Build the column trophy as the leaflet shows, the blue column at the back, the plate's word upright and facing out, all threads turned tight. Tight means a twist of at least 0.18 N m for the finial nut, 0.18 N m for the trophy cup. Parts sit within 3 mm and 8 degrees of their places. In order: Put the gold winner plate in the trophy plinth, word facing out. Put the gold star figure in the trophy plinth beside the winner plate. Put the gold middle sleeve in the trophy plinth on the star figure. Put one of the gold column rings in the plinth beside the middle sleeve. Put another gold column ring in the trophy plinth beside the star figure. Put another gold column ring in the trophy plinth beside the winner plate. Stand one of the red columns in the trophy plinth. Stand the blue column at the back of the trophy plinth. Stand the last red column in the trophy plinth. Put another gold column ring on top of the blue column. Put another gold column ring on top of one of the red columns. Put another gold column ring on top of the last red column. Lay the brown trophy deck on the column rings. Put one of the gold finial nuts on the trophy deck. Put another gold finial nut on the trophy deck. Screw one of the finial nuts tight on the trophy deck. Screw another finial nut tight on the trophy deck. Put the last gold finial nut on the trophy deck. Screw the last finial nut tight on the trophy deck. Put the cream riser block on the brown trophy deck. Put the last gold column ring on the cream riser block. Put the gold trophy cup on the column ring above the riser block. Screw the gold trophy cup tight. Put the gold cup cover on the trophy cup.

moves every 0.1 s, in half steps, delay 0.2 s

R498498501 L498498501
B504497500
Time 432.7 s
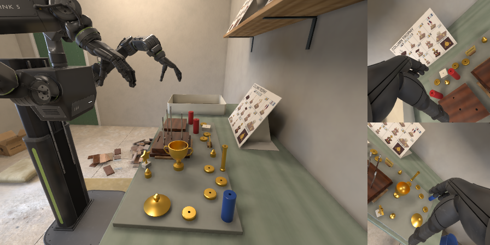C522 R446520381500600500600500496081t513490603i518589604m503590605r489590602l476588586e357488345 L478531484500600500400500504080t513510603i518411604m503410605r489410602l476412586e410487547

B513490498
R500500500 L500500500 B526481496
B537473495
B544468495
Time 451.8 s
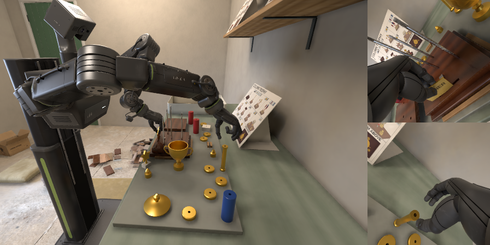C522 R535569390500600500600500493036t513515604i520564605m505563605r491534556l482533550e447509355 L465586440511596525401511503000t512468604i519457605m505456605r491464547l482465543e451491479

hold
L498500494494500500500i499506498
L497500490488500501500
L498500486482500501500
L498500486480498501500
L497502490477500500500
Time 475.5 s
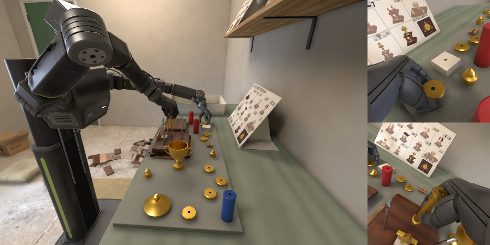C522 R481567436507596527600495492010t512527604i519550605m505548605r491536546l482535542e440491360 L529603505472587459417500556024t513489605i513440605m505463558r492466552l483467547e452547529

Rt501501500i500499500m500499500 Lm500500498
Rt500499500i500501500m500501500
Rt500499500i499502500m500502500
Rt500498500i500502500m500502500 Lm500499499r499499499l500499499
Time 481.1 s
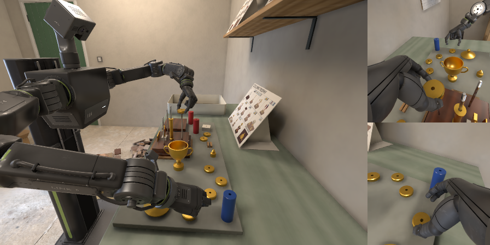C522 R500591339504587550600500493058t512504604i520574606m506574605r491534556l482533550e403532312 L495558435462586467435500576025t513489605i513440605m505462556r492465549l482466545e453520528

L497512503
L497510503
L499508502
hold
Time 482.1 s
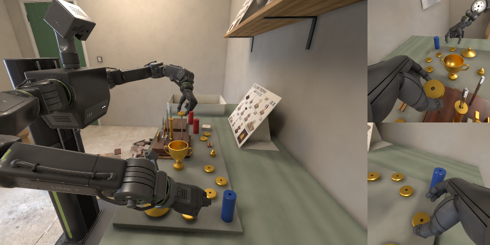C522 R500591339504587550600500493058t512504604i520574606m506574605r491534556l482533550e403532312 L495561435462586467435500576025t513489605i513440605m505462556r492465549l482466545e453522528

L499514502
L499514502
L499516502
L497526503
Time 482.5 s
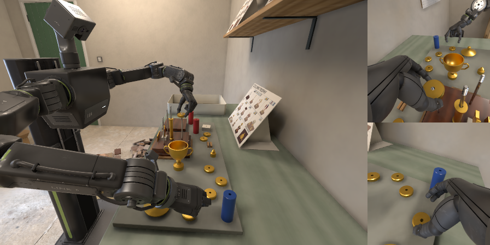C522 R500591339504587550600500493058t512504604i520574606m506574605r491534556l482533550e403532312 L495563435462586467435500576025t513489605i513440605m505462556r492465549l482466545e453522529

L497538503e503514497
L497554503e503520497
Re504494501 L499568502e505526495
L499576502
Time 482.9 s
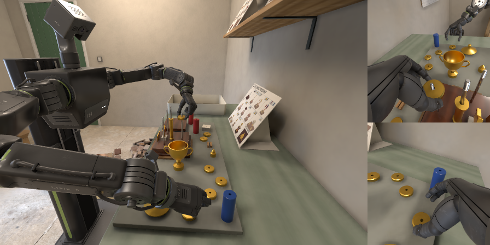C522 R500591339504587550600500493058t512504604i520574606m506574605r491534556l482533550e403532312 L495567435462586467435500576025t513489605i513440605m505462556r492465549l482466545e454524529

L498580501
L498580501
L496580501
L496574501
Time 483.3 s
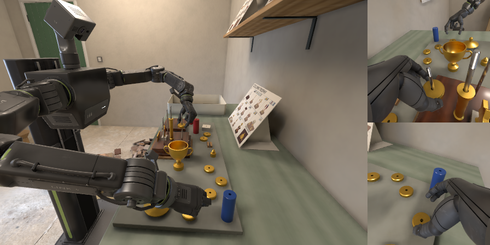C522 R500591339504587550600500492058t512504604i520574606m506574605r491534556l482533550e404532312 L495578435462586467435500576025t513489605i513440605m505462556r492465549l482466545e454529528

L497566503t502494499
L499548502
L499530502t501495500i500504500
Lt499498500i500501500
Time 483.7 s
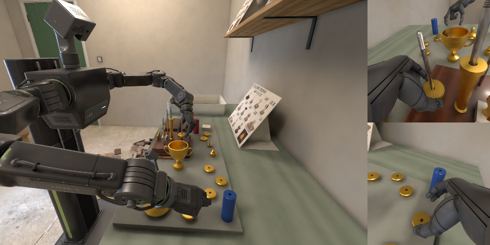C522 R500591339504587550600500492058t512504604i520574606m506574605r491534556l482533550e404531312 L495590435462586467435500576025t513489605i513440605m505462556r492465549l482466545e455535527

Lt499501500i500499500
Lt499501500
Lt499502500i500498500
Lt499503500i500497500
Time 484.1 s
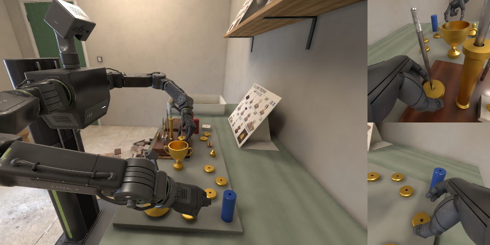C522 R500591339504587550600500493058t512504604i520574606m506574605r491534556l482533550e404531312 L495593435462586467435501576026t514490605i512439605m505462556r492465549l482466545e455537527

Lt499506500i500491500m500500501r500500501l500500501
Lt499509500i500486500m500501504r500501502
Lt498509500i500486500r500501504l500500502
Lt498507499i500490499m500501504r500501504l500500502
L497500503t498506499i500495499m500500503r500501503
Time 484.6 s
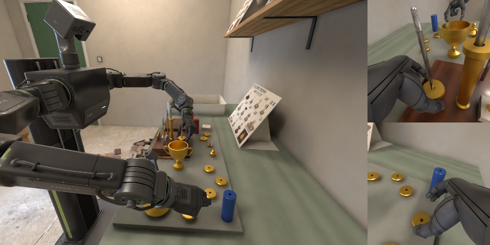C522 R500591339504587550600500493058t512504604i520574606m506574605r491534556l482533550e404532312 L495593435462586467435500576034t514494605i513431605m505463557r492465550l482466546e455537527

L497490503t498500500i500502500r500500502l501501503
L499480504t499492501i500509501l501501502
L507470509t500486501i501514501m500500497r500500498l500500499
L519468517t501486500i501513500m500500497l500500498e499488502
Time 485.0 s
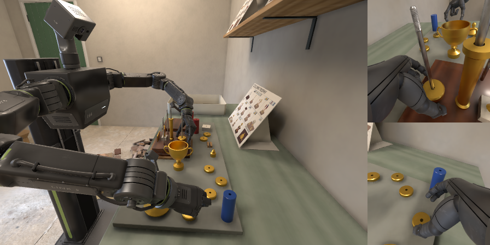C522 R500591339504587550600500492058t512504604i520574606m506574605r491534556l482533550e404532312 L495593435462586467435500576045t513500604i513422605m505464562r492466555l482466548e455537527

L543472534t500503500i500495500m500500501r500500501l500500501e500496500
L566482552m500500503r500500502l500501502e504508493
L589496565e509522481
L601508574t500503499
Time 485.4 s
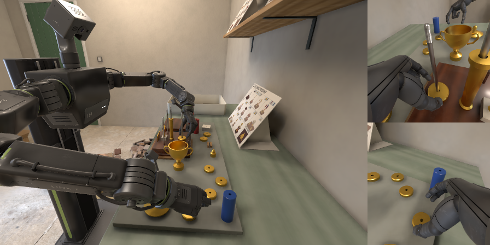C522 R500591339504587550600500493058t512504604i520574606m506574605r491534556l482533550e404531312 L498589437462586467435500576026t513488605i513434606m505463560r492466554l482467548e455536527

L603516571
L596520563
L575516548
L553512533
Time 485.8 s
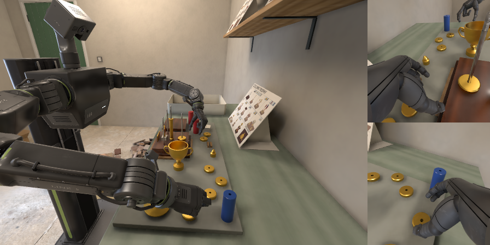C522 R500591339504587550600500492058t512504604i520574606m506574605r491534556l482533550e404531312 L512589447462586467435500576038t513495605i513426606m505463562r492466555l482467550e456539524

L530506519
hold
hold
L499498502502500499500
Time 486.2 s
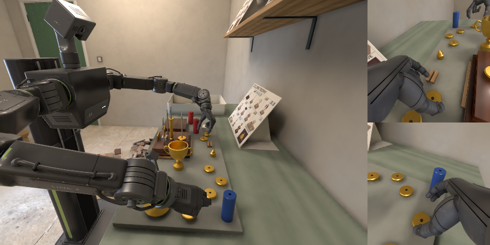C522 R500591339504587550600500492058t512504604i520574606m506574605r491534556l482533550e404531312 L523591453461586467435500576038t513496604i513426606m505463562r492466555l482467550e459543517

hold
hold
L498520501
L498540501
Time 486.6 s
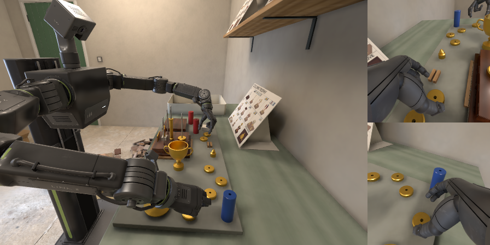C522 R500591339504587550600500492058t512504604i520574606m506574605r491534556l482533550e404531312 L523592454462586467435500576038t513496604i513426606m505463562r492466555l482467550e459543516

L498558501
L498560501t500496500i500502500
L496550501t500494500i500504500
L496534501
